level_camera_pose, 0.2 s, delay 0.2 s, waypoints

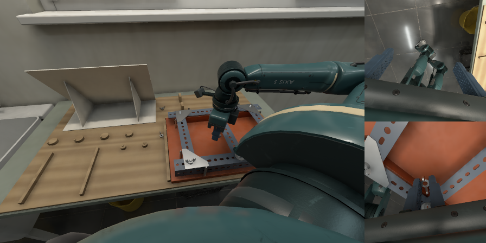R 117 363 324, -1 100 -1, 45 1 89, 15. L -441 192 -119, 0 100 1, 22 -1 98, 110. Base. Head -39 43. Camera 481, 0 68 73, 100 0 0
R529591331499600499545501589015 L390548220500600501522499598110 B500500500 E500500

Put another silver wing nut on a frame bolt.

R554588331501600499502501600000 L390548220500600500523500597110
